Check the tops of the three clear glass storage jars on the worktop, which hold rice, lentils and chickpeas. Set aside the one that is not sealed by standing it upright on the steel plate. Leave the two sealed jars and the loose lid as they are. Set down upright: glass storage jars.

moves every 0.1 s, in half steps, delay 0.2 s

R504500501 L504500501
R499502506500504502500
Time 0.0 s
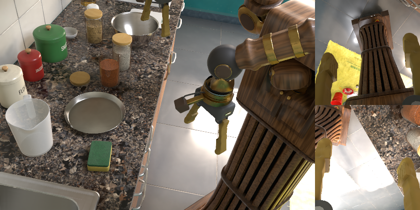C542 R512619471501600499442501582100e577529446 L544638375500600500442501582100e612543363

R494512509499508506500 L503498504
R485526515498516511500
R475540519497524515500
R466552525497532519500
R463558528496536523500e434524505
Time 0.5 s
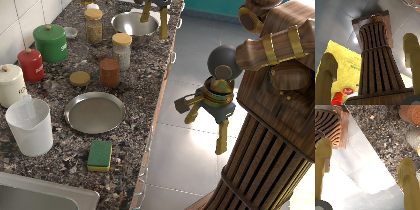C542 R510622472497600499447499585100e575529446 L544638375500600500442500582100e611543363

R459560532497536525500e430524509
R459560532497538525500e430526516
R457560533497538525500e428528518
R455560531497538525500e427530524
R453558533497538525500e427530534
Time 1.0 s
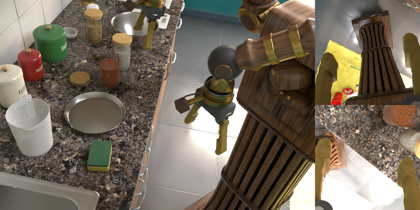C542 R500637478479598499474495597100e564531453 L544638375500600500442500582100e611543363

R454556535497538525500e426530549
R454554537497538525500e426530573
R453554540497538525500e428532614
R455552539496538523500e432544654
R452546536496536523500e435562659
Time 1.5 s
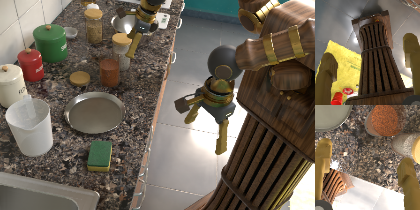C542 R490648484464593505500495600100e554533466 L544638375500600500442500582100e612543363

R457534531496532521500
R464524523497524519500
R478512514498516513500
R489504508
hold
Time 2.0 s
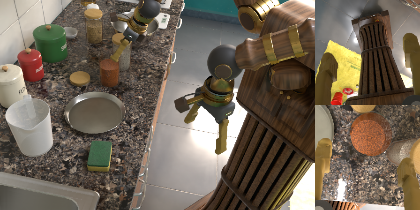C542 R480657490453588512523499597100e546542501 L544638375500600500442500582100e612543363

hold
hold
hold
hold
R507498507
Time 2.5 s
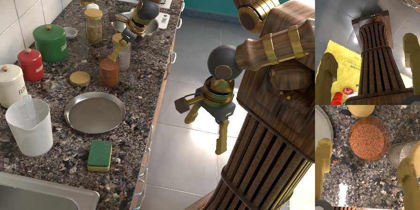C542 R479657490452587512526500597100e545544504 L544638375500600500442500582100e611543363

R510498508
hold
hold
hold
hold
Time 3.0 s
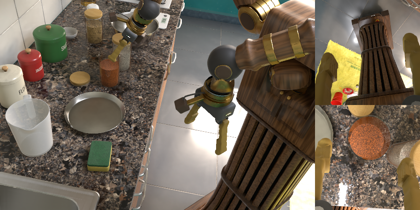C542 R479657490452587512526501597100e545544505 L544638375500600500442500582100e611543363

R498512509
R490530510
R476554515502500502500
R465572519
R463576519
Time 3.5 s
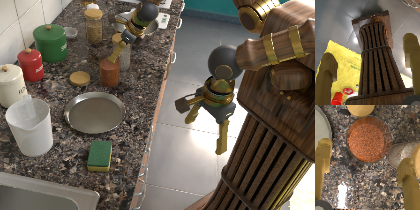C542 R478660491452587512526500597100e543546505 L544638375500600500442500582100e611543363

R467570519e434578476
R474556515
R482540514
R492522510
hold
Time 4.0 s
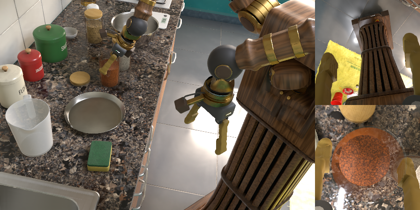C542 R470675493452587513526499597100e533561509 L544638375500600500442500582100e612543363

hold
hold
hold
R505498507502502500473
hold
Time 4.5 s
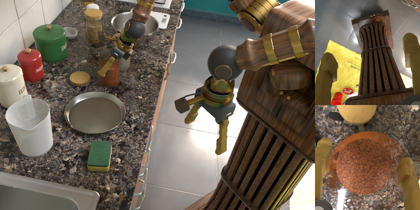C542 R469678494452587513525500597100e532564510 L544638375500600500442500582100e612543363

hold
R505498507
R505496507
R505486507
R505474507
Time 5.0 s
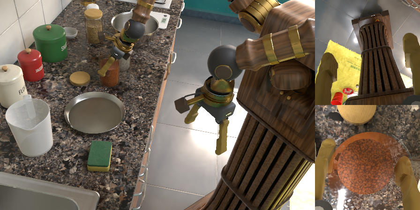C542 R469678494452587513526500597091e532564509 L544638375500600500442500582100e611543363

R505454507500500502500
R507442505500500502500
R509440506
R507450507
hold
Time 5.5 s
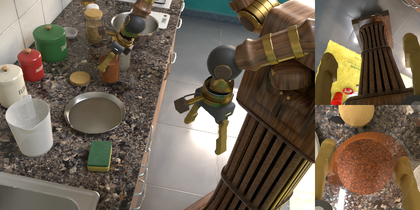C542 R469671494451586513526500597091e534559508 L544638375501600500442501582100e611543363

R507484507
hold
hold
hold
hold
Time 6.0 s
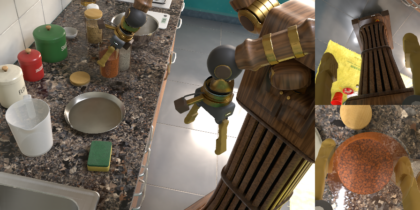C542 R469666494451586513526500597091e536554505 L544638375501600500442501582100e611543363

hold
R506498489500498500500
R502498469
R497500440500494500500e462510406
R494502416502492498500e458512386
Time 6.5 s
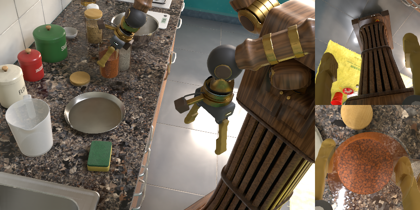C542 R468667493451586513525500597091e536554505 L544638375500600500442501582100e612543363

R492504394502488498500e457516374
R490504384500488498500e461522369
R491506380500486500500e467526370
R491504380498486500500
R492504383498486500500
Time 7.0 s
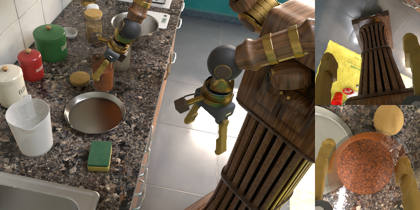C542 R465668472451587510519499598091e531554490 L544638375500600500442501582100e611543363

R491502390498488500500
R495502411500490500500
R500500435500492502500
R504498467
R506496487
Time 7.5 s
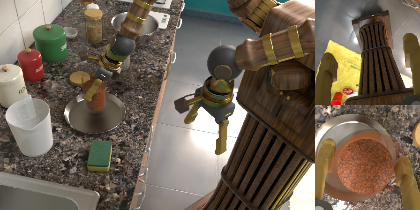C542 R461669447451587505510499600091e529557470 L544638375500600500442501582100e612543363

hold
hold
hold
R509510504500500500500
R509524506e474548493
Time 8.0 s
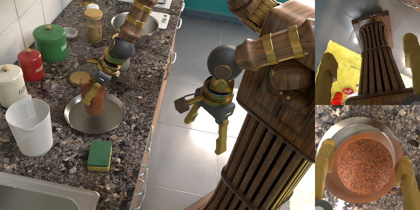C542 R460669444451587504508500600091e529558466 L544638375500600500442501582100e611543363

R511534506e471554489
R509534506
R511528506
R511520506
hold
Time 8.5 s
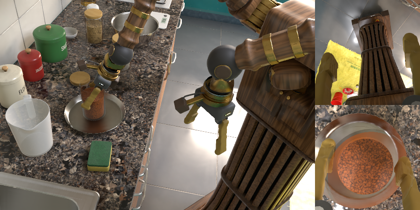C542 R460675444451587505508500600091e527562466 L544638375500600500442500582100e612543363

hold
hold
hold
R509498506500500502500e485528499
hold
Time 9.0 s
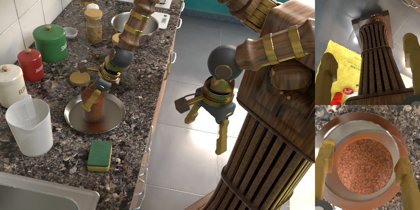C542 R460676444451587504508500600091e526563466 L544638375500600500442500582100e611543363

hold
R509498506500500500500
hold
hold
R509502506500500500510
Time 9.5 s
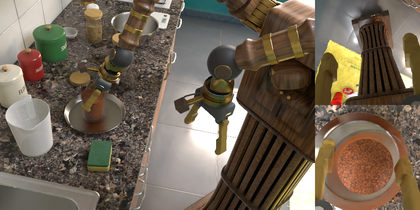C542 R460676445450587504508500600091e525564468 L544638375500600500442500582100e611543363

hold
hold
hold
R515492505
R525478503
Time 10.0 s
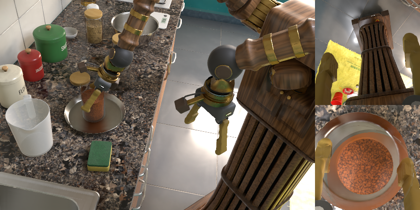C542 R460677445451587504508500600100e525564468 L544638375500600500442500582100e611543363

R539452501
R553426500
R561402500
R563390500
R561386499
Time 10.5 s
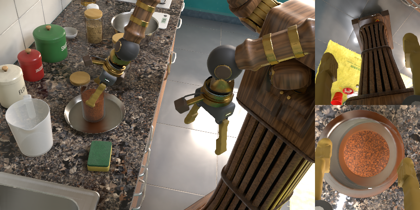C542 R465668444451587504508500600100e529557469 L544638375501600500442501582100e611543363

R557386499
R549396499
R540414498
R528442499500500500500
R516470501
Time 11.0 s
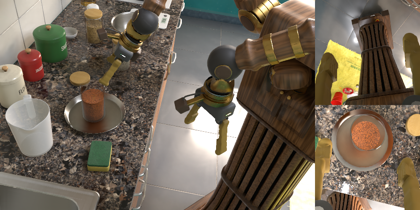C542 R477642443450587504508500600100e547537477 L544638375501600500442501582100e611543363

hold
hold
hold
hold
hold
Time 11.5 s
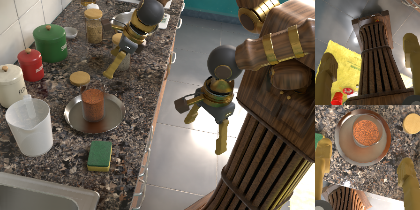C542 R479639443451587504509500600100e549535479 L544638375500600500442500582100e611543363

hold
hold
hold
hold
hold
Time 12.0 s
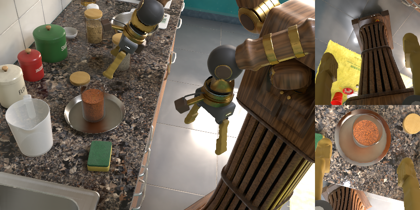C542 R479639443451587504509500600100e549535479 L544638375500600500442500582100e611543363

hold
hold
hold
hold
hold
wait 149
done
